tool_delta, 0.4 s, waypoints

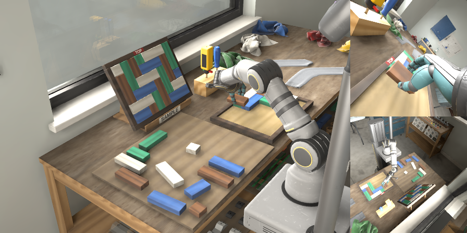R 233 876 1574, 15 97 21, 58 -26 77, 36, tips 13 15 105, 17 64 105, 4 65 105. Base. Camera 959, -2 52 85, 100 3 0

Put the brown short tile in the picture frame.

R497504518498498504485t501512498i500491499m500496500 B500500500
